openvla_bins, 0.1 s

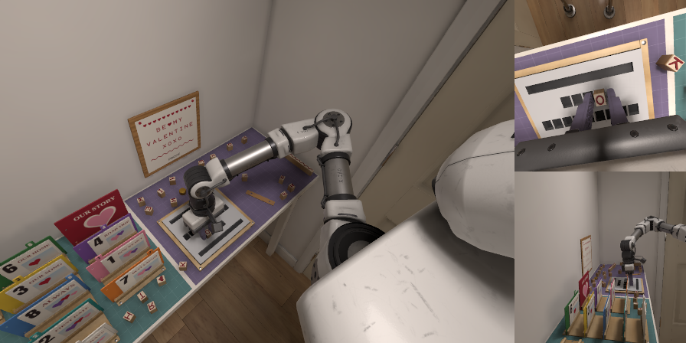R -153 186 805, -4 71 70, -68 49 -54, 23. Base. Camera 780, 14 -64 -75

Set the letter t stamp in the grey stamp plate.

129 122 120 128 128 128 54 128 128 128
